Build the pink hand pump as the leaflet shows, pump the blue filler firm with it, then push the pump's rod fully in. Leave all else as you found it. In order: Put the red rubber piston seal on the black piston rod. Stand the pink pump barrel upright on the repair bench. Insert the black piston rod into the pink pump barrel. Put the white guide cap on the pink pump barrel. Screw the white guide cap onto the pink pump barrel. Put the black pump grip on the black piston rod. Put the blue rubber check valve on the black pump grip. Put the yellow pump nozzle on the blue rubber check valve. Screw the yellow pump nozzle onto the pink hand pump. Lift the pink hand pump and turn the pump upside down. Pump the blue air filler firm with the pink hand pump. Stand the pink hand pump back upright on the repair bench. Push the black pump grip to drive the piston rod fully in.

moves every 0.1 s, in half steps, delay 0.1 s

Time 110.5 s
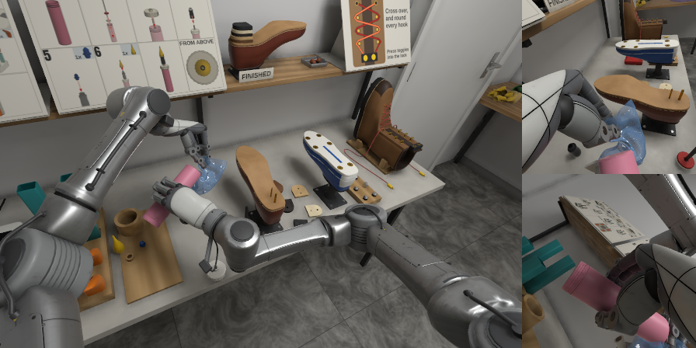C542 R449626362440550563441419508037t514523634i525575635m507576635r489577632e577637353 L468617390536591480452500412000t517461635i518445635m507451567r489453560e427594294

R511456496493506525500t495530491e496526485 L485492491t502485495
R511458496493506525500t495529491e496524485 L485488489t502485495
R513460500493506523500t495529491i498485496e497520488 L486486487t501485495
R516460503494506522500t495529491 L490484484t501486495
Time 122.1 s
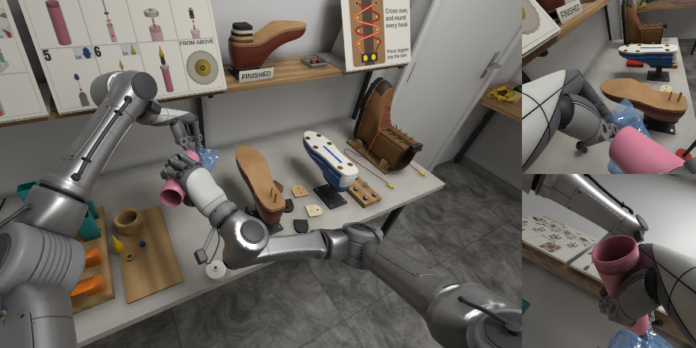C542 R454608361428535560474406523002t518543631i524559633m506563633r489578631e575646347 L464610389536591480452500412000t517459635i518443636m507451567r489453560e426590294

Rt500512496 Lt502485495
Rt500512496r500496499 Lt502485495
Rt500512496 Lt502485495
Rt500512496 Lt502485495
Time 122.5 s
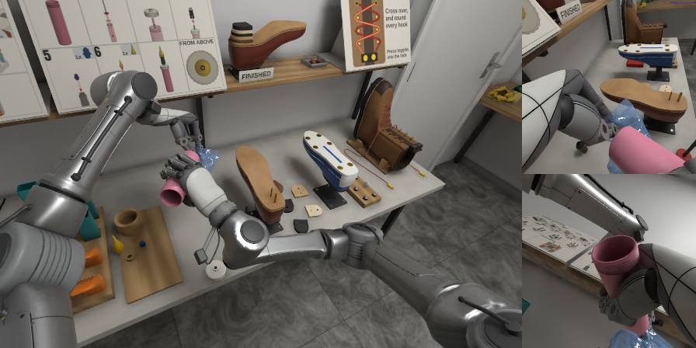C542 R454608361428535560474406523002t518543631i524559633m506563633r489578632e575646347 L464610389536591480452500412000t517459635i518443636m507451567r489453560e426590294

Rt500512496 Lt502485495
Rt500512496 Lt502485495
Rt501512496 Lt502485495
Rt501513496 Lt502485495
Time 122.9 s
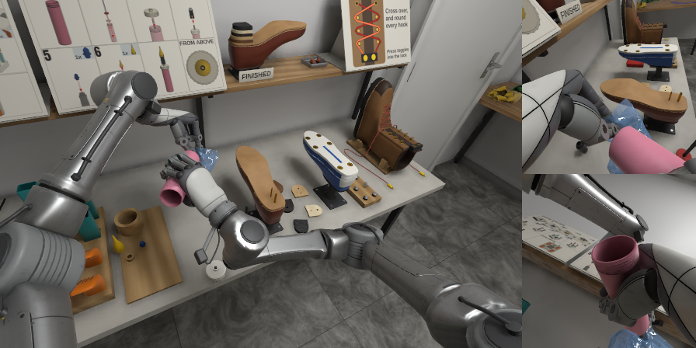C542 R454608361428535560474406523002t518543631i524559633m506563633r489578632e575646347 L464610389536591480452500412000t517459635i518443636m507451567r489453560e426590294

Rt501513496 Lt502485495
Rt501512495i499495498 Lt502485495
Rt501513495 Lt502485495
Rt501512495 Lt502485495
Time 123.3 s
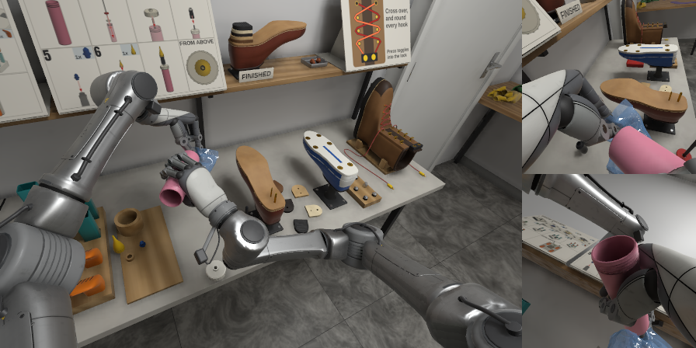C542 R454608361428535560474406523002t518543631i524559633m506563633r489578632e575646347 L464610389536591480452500412000t517459635i518444636m507451567r489453560e426590294

Rt500512496i500496499 Lt502485495
Rt501512496 Lt502485495
Rt501512496 L499502497t502485495
Rt501512495i499496499 L494508499t502485495
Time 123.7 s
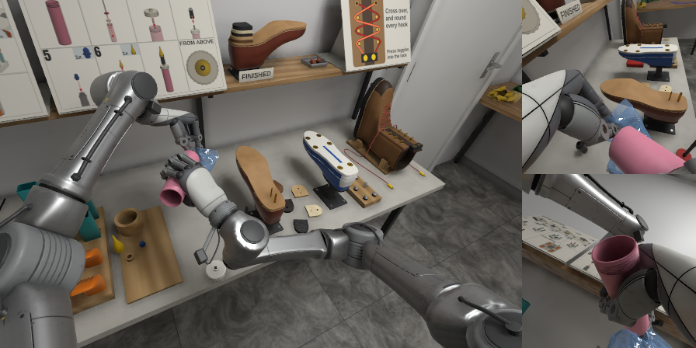C542 R454608361428535560474406523001t518543631i524558632m506563633r489578632e575646347 L464610389536591480452500412000t517459635i518444636m507451567r489453560e426590294

Rt501512495 L488512501t502485495
Rt501512496 L484516501t502485495
Rt501514495i499494498 L481518502501498498500t502485495
Rt501517493i499492497m500498499 L480516500499492493500t502485495
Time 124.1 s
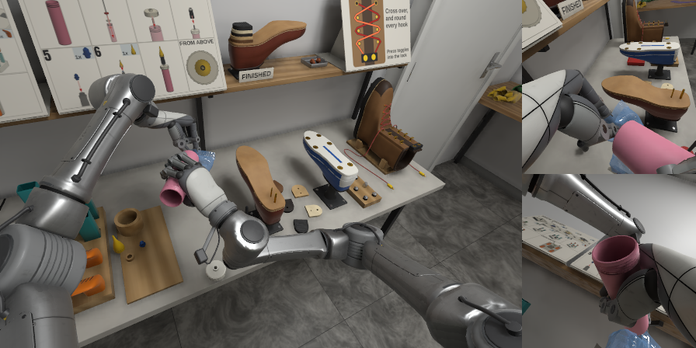C542 R454608361428535560474406523001t518543630i524559633m506563633r489578632e575646347 L462613390536591480452500412000t517459635i518444636m507451567r489453560e426591294

Rt502520491i499491497m500497499r499495499 L482512496499486488500t502485495
Rt502520491i499492497 L482508492499482484500t502485495
Rt502520491 L481506489498478481500t502485495
Rt502519492r500494499 L482506487497476479500t502485495
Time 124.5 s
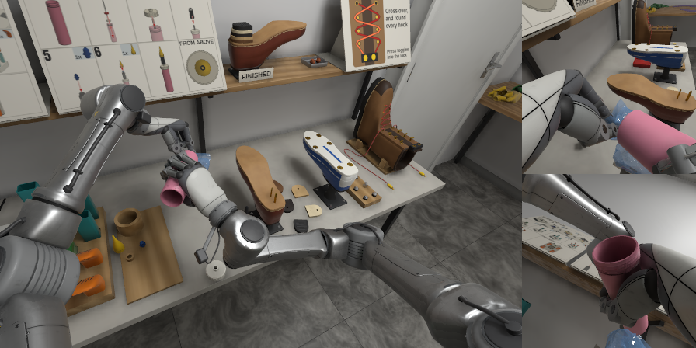C542 R454608361427534560474406522000t518544630i523557632m506562633r489578632e576646347 L458616390544588483460502409000t517459635i518443636m507451567r489453560e423595291

Rt502519492 L484506488495474478500t502485495
Rt502519492 L484506488495476478500t502485495e472526469
R504496497t502520492 L484506488497476479500t502485495
Rt502520492 L484508488497476479500t502485495
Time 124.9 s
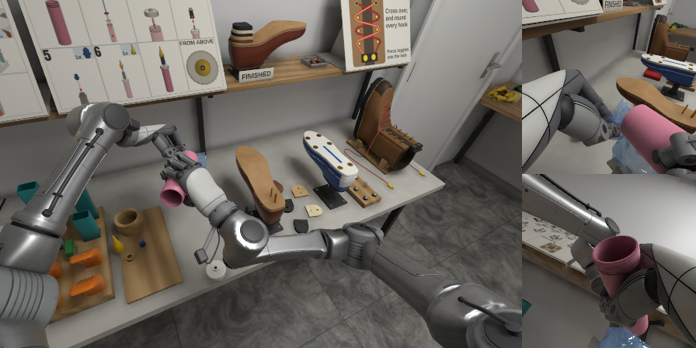C542 R454608361427534560474406523000t518544630i523557632m506562633r489578632e576646347 L455617388561578490479504402000t517459635i518443636m507451567r489453560e414603282

Rt502520492 L484506486498474477500t502485495
Rt502520492i499493498 L484506486497474479500t502485495
Rt502520491 L484506486497476479500t502485495
Rt502520491 L486506487497478479500t502485495
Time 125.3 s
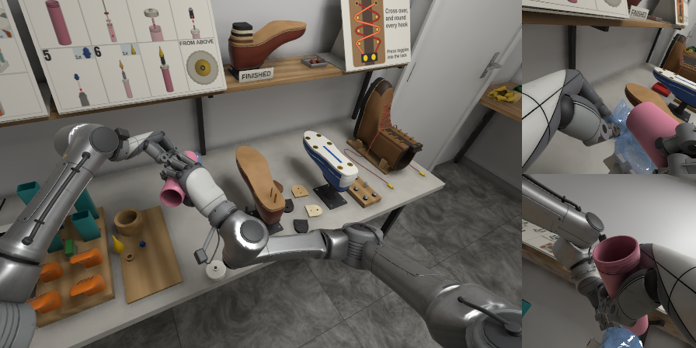C542 R453608361427534560474406523000t518543630i523557632m506562633r489578632e575646347 L453618386572569499495504400000t517459635i518443636m507451567r489453560e410608276

Rt502520491 L490508484496480480500t502485495
Rt502520492i500492497 L492506479498484486500t502485495
Rt501520492 L497502474500488491500t502485495
Rt501520492 L501500470500494496500t502485495
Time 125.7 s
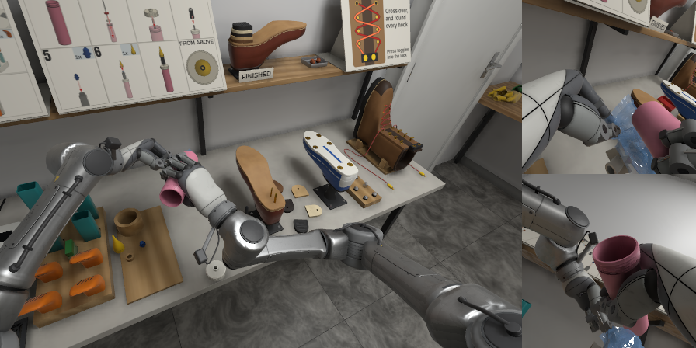C542 R453608361428535560474406523000t518544630i523558632m506562633r489578632e575646347 L451619384580559508509501400000t517459635i518443636m507451567r489453560e406614268

Rt502520491 L504500467499498497500t502485495
Rt502520491 L507500466t502485495
Rt502520491 L507500466t502485495
Rt501519492 L506500468t502485495
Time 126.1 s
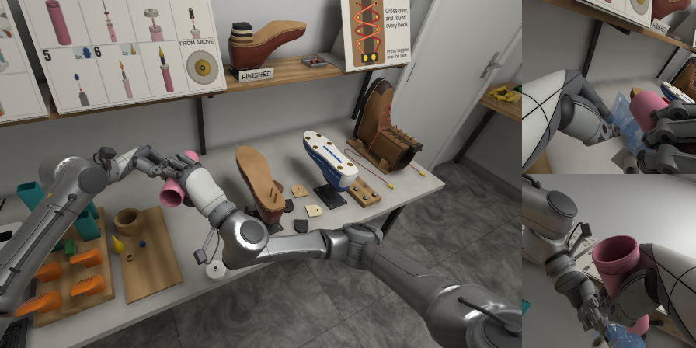C542 R454608361428535560474406523000t518544630i524557632m506562633r489578632e575646347 L451619377581557511513500401000t517459635i518443636m507451567r489453560e402616262

Rt501519492 L506498472t502485495
Rt501520492 L506500478t502485495
Rt502520491 L505498485t502485495
Rt502520491 Lt502485495
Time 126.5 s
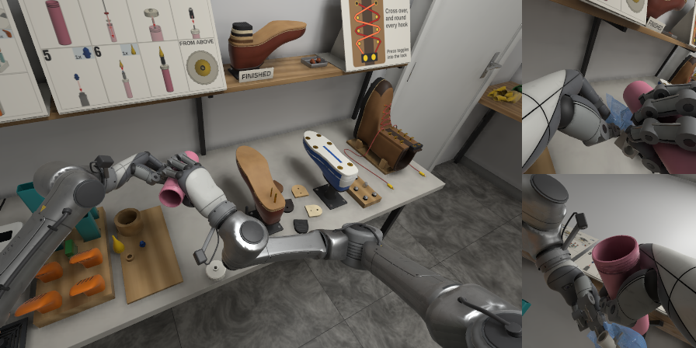C542 R454608361428535560474406523000t518544630i524557632m506561633r489577632e575646347 L452620372581557511513500401000t517459635i518443636m507451567r489453560e400617257

Rt502520491 Lt502485495
Rt501520492 Lt502485495
Rt501519492 Lt502485495
Rt502520492 Lt502485495
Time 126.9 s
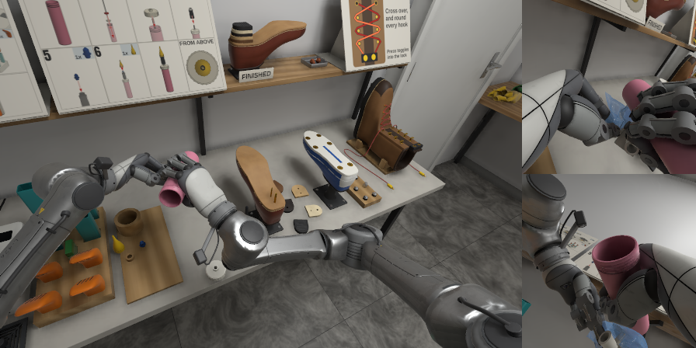C542 R454608361428535560474406523000t518544630i524557632m506561633r489577632e575646347 L452620371581557510513500401000t517459635i518442636m507451567r489453560e400617256

Rt502520491 Lt502486495
Rt502520492 L502498496t502486495
Rt502520492 L503498495t502486495
Rt502520492 L502498492t502486495
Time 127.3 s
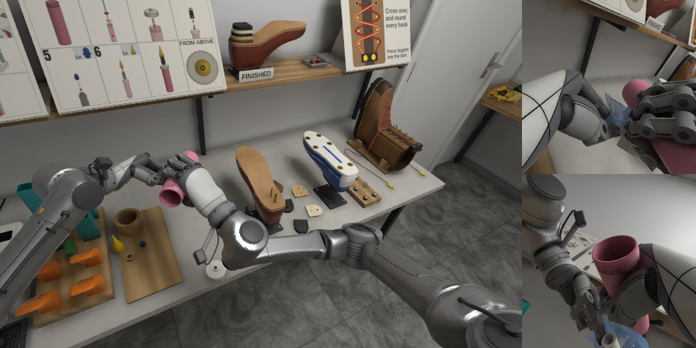C542 R454608361428535560474406523000t518544630i524557632m506561633r489577632e575646347 L452620371581557510512500401000t517459635i518442636m507451567r489453560e400617256

Rt502520491 L502498490t502485495
Rt502520491 L501496487t502486495
Rt502520491 L501496487t502486495
Rt502520492 L501496487t502486495
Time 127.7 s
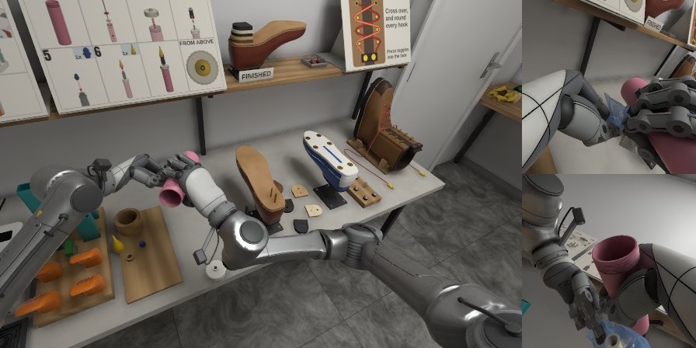C542 R454608361428535560474406523000t518544630i524557632m506561633r489577632e575646347 L452619369581557510513500401000t517458635i517442636m507451567r489453560e399617254

Rt502519492 L502498486t502486496
Rt502520492r500495499 L502498486t502486496
Rt502520492 L501496487t502486495
Rt502520492 L501496487t502486495
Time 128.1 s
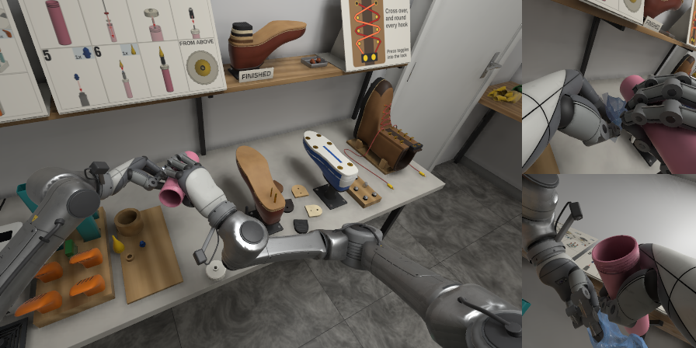C542 R454608361428535560474406523000t518544630i524557632m506561633r489577632e575646347 L452619367581557511513500401000t517459635i518443636m507451567r489453560e398617253

Rt502520491 L501498487t502485495
Rt502520491 L501498487t502485495
Rt502520491 L501496487t502486495
Rt502519492 L502496486t502486495
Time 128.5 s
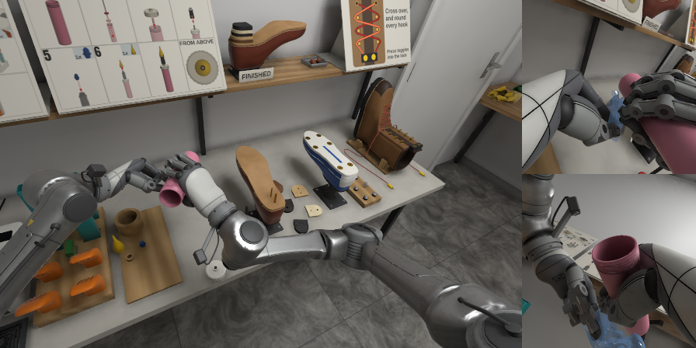C542 R454608361428535560474406523000t518544630i524557632m506561633r489577632e575646347 L452619365581557510513500401000t517458635i518443636m507451567r489453560e397617251

Rt502519492 L502498486t502486495
Rt502520492r500495499 L501498487t502486495
Rt502520492 L503496488t502486495
Rt502520492 L504496486t502486495
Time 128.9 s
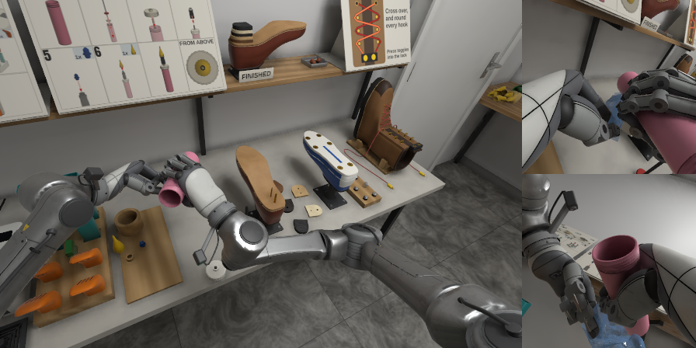C542 R453608361428535560474406523000t518543630i524557632m506561633r489577632e575646347 L452619363581557511513500401000t517458635i518443636m507451567r489453560e397617249

Rt501519493i499492497m500497499 L502498486t502486495e496494494
Rt501519493 L500498485t502486495
Rt500512496i499496499m500499500r499496499 L501496487t502486495
Rt500511497 L503496488t502486495
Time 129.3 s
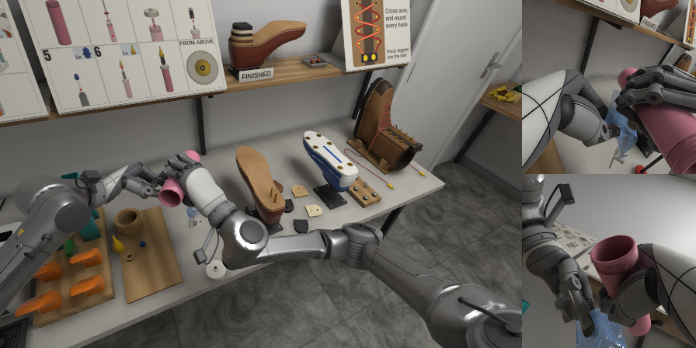C542 R454608361428535560474406523000t518543630i524557632m506560633r489577632e575646347 L452618360581557510513500401000t517458635i518443636m507451567r489453560e395616246

Rt500511497m500501500 L503496488t502485495
Rt500512496 L503496488499500502500t502485495
Rt501513496m500499500 L501496487t502485495
Rt500513496m500499500 L503496488t502485495
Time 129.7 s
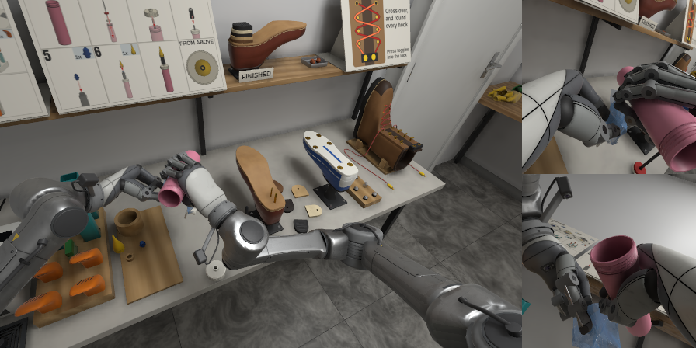C542 R454608361428535560474406523001t517542631i524558633m506561633r488577632e575646347 L452618358581558510513500401000t517459635i518443636m507451567r489453560e395616244

Rt500513496 L503496488t502485495
Rt500513496 L503496488t502485495
Rt500513496 L502496490t502485495
Rt500513496 L502498490t502485495
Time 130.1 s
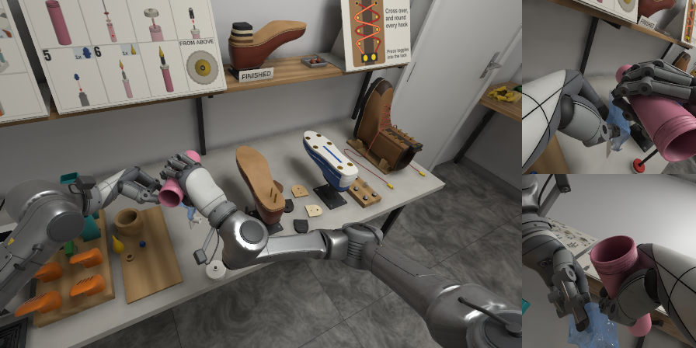C542 R454608361428535560474406523000t517542631i524558633m506560633r488577632e575646347 L452618356581558510513500401000t517459635i518443636m507451567r489453560e394616242

Rt500513496 L502498492t502485495
Rt500513496 L503498493t502485495
Rt501513496 Lt502485495
Rt501513496 Lt502485495
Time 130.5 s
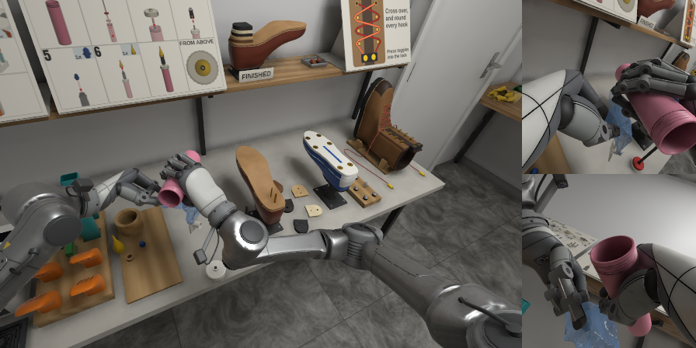C542 R454608361428535560474406523001t517542632i524558633m506560633r488577632e575646347 L452618354581558510512500401000t517459635i518443636m507451567r489453560e394616241

Rt501513496 Lt502485495
Rt501513496 Lt502485495
Rt501513496 Lt502485495
Rt501513496 Lt502485495
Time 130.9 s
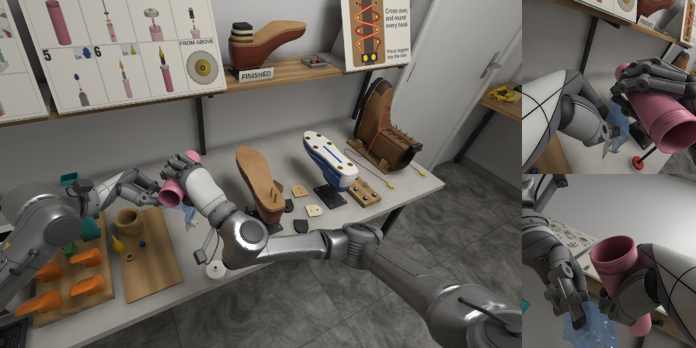C542 R454608361428535560474406523001t517542632i524558633m506560633r488577632e575646347 L452618354581558510512500401000t517459635i518443636m507451567r489453560e394616241

Rt501513496 Lt502485495
Rt501513496 L504498500t502485495
Rt501513495 Lt502485495
Rt501513495 Lt502485495
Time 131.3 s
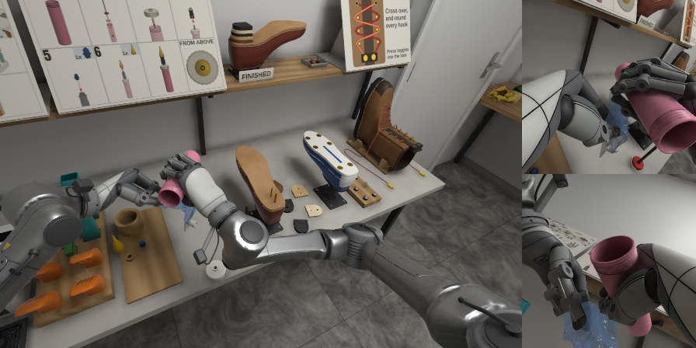C542 R454608361428535560474406523001t517542632i524558633m506560633r488577632e575646347 L452618354581558510512500401000t517459635i518443636m507451567r489453560e394616241

Rt501513496 Lt502485495
Rt500513496 Lt502485495
Rt500513496 Lt502485495
Rt501513496 Lt502485495
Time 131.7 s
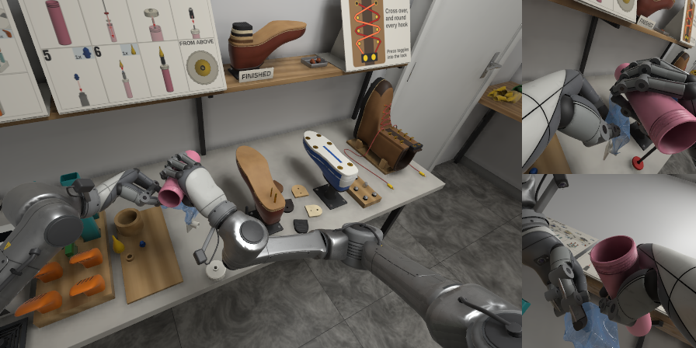C542 R454608361428535560474406523001t517542632i524558633m506560633r488577632e575646347 L452618354581558510512500401000t517459635i518443636m507451567r489453560e394616241

Rt501513496 Lt502485495
Rt501513496 Lt502485495
Rt501513496 Lt502485495
Rt501513496 Lt502485495
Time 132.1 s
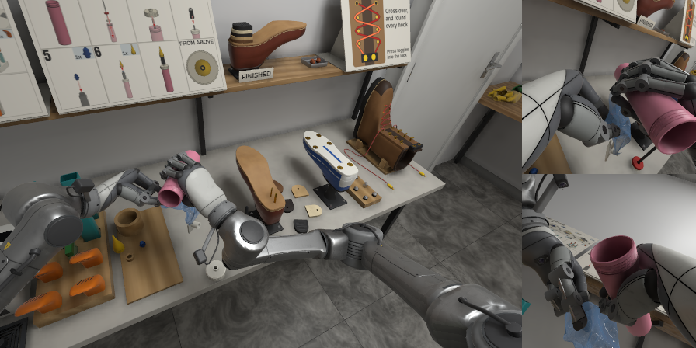C542 R454608361428535560474406523001t517542632i524558633m506560633r488577632e575646347 L452618354581558510512500401000t517459635i518443636m507451567r489453560e394616241

Rt501513496 Lt502485495
Rt501513495 Lt502485495
Rt501513495 Lt502485495
Rt501513496 Lt502485495
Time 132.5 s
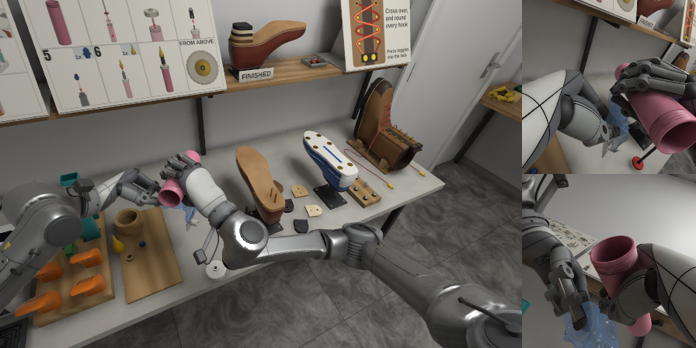C542 R454608361428535560474406523001t517542632i524558633m506560633r488577632e575646347 L452618354581558510512500401000t517459635i518443636m507451567r489453560e394616241

Rt500513496 Lt502485495
Rt500513496 Lt502485495
Rt501513496 Lt502485495
Rt501513496 Lt502485495
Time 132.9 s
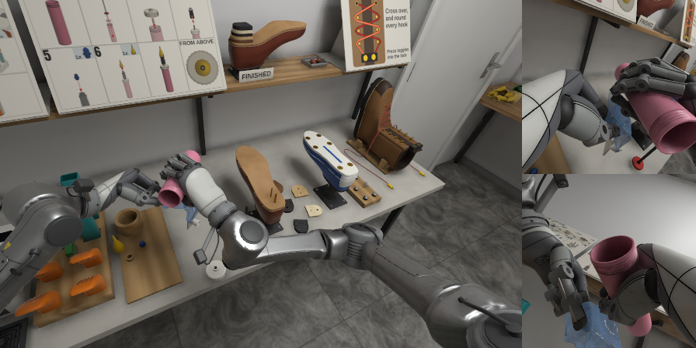C542 R454608361428535560474406523001t517542632i524558633m506560633r488577632e575646347 L452618354581558510512500401000t517459635i518443636m507451567r489453560e394616241

Rt501513496 Lt502485495
Rt501513496 Lt502485495
Rt501513496 Lt502485495
Rt501513496 L502496501t502485495
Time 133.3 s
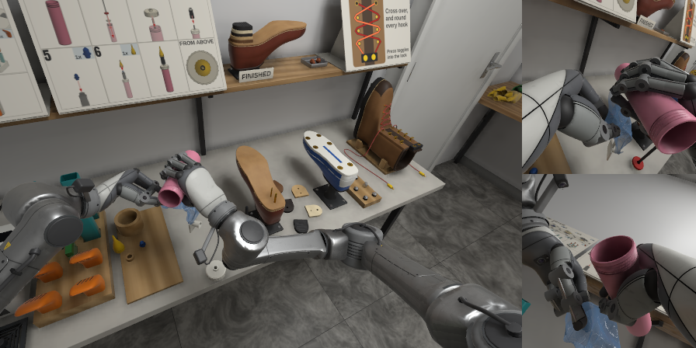C542 R454608361428535560474406523001t517542632i524558633m506560633r488577632e575646347 L452618354581558510512500401000t517459635i518443636m507451567r489453560e394616241

Rt501513495 L500496500t502485495
Rt501513495 L497498501t502485495
Rt501513496 L497498501t502485495
Rt500513496 L495498502t502485495
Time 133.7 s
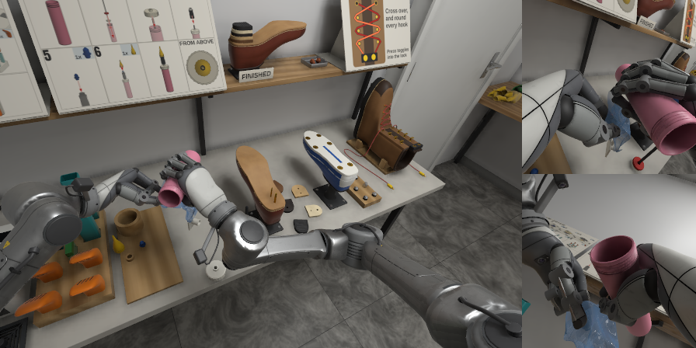C542 R454608361428535560474406523000t518543631i524558633m506560633r488577632e575646347 L451618355581558510512500401000t517459635i518443636m507451567r489453560e394616241

Rt500513496 L494498504t502485495
Rt501513496 L492498503t502485495
Rt501513496 L492498503t502485495
Rt501513496 L492496503t502485495
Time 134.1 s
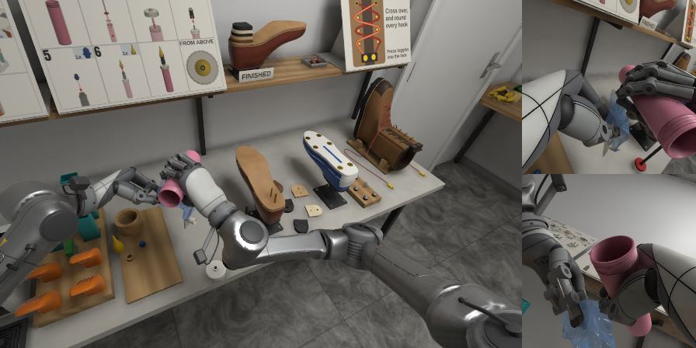C542 R454608361428535560474406523001t517542632i524558633m506560633r488577632e575646347 L450618355581558510512500401000t517459635i518443636m507451567r489453560e394616242

Rt501513496 L492496503t502485495
Rt501513496 L491498505t502485495
Rt501513495 L491498505t502485495
Rt501513495 L492498503t502485495
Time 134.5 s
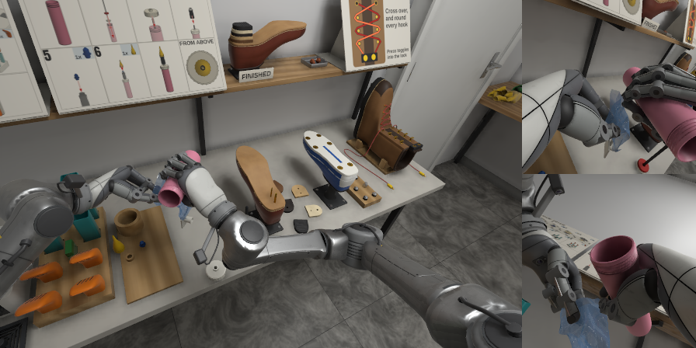C542 R454608361428535560474406523001t517542632i524558633m506560633r488577632e575646347 L447618357581558510512500401000t517459635i518443636m507451567r489453560e394615242

Rt501513496 L492498503t502485495
Rt500512496i499494499 L492498503t502485495
Rt500512496 L492498503t502485495
Rt500513496 L494498504t502485495
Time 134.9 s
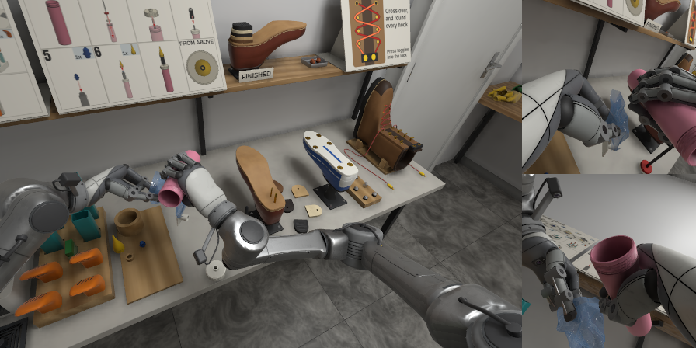C542 R454608361428535560474406523001t517542631i524558633m506560633r488577632e575646347 L445618357581558510512500401000t517459635i518443636m507451567r489453560e394615242

Rt500513496i499493497 L494498504t502485495
Rt500513496i499492497r500497499 Lt502485495
Rt501513495 L500496500t502485495
Rt501514495i500495498 Lt502485495
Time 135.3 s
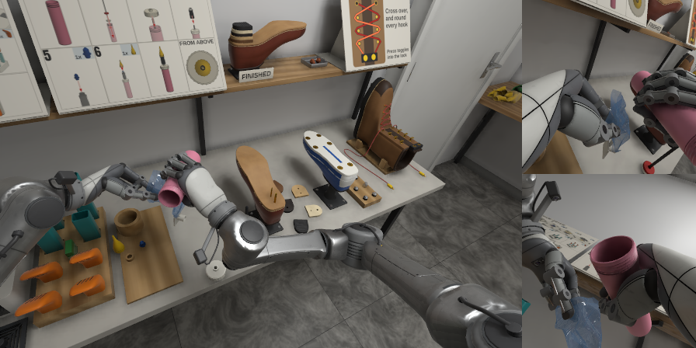C542 R454608361428535560474406523001t517542632i523558633m506560633r488577631e575646347 L443618358581558510512500401000t517459635i518443636m507451567r489453560e394615243

Rt500513496i500494498 Lt502485495
Rt500512496 L503498499t502485495
Rt500512496 Lt502485495
Rt500513496 Lt502485495
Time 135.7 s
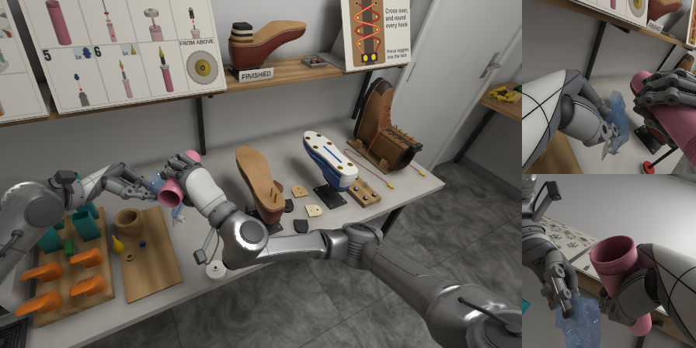C542 R454608361428535560474406523000t517542631i524558633m506560633r488577631e575646347 L443617358581558510512500401000t517459635i518443636m507451567r489453560e394615243

Rt500513496 L503498499t502485495
Rt500513496 Lt502485495
Rt500513496 Lt502485495
Rt500513496 Lt502485495
